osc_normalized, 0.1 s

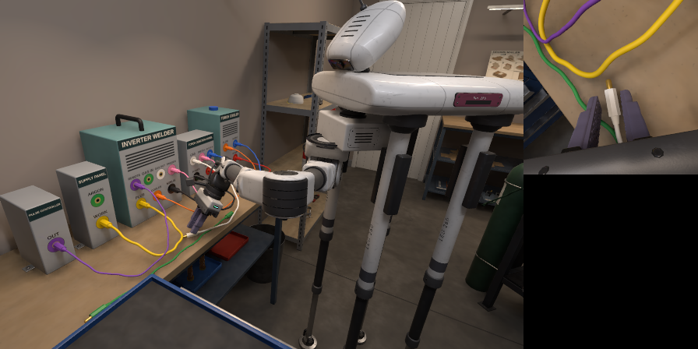R 664 -16 35, 53 19 -82, 33 -94 -1, 24. Base. Camera 610 783 558, -19 -90 -39, -98 19 3

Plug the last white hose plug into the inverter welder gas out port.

[-0.001, -0.002, -0.030, 0.000, 0.000, 0.000, 0.56, 0.000, 0.000, 0.000]
